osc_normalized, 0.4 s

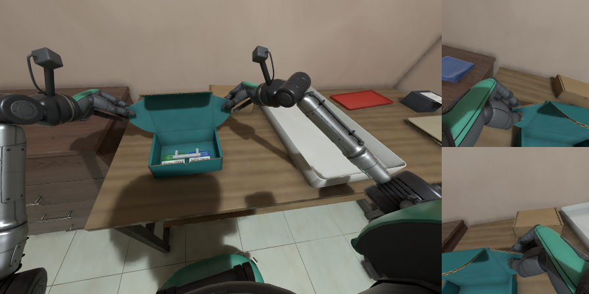R 564 -152 998, 27 70 -66, 93 -36 -1, 2, tips 14 36 125, 21 52 125, 4 53 126, -12 59 122, -28 53 110. L 579 146 1000, 22 -72 -66, -95 -30 0, 1, tips 15 -36 125, 21 -51 126, 4 -53 126, -13 -53 122, -27 -53 110. Base. Head -14 40. Camera 146 -21 1271, 64 -19 -75, -24 -97 4

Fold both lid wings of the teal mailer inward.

[-0.079, 0.037, -0.007, -0.006, 0.004, -0.386, 0.99, 0.007, 0.070, -0.027, 0.000, -0.035, -0.013, 0.003, -0.022, -0.014, 0.000, -0.006, 0.000, 0.000, 0.000, 0.000, -0.086, -0.034, -0.001, 0.003, -0.006, 0.387, 1.00, 0.004, -0.072, -0.025, -0.003, 0.041, -0.016, 0.005, 0.036, -0.012, 0.003, -0.004, -0.005, 0.000, 0.000, 0.000, 0.000, 0.000, 0.000, 0.000, 0.000]
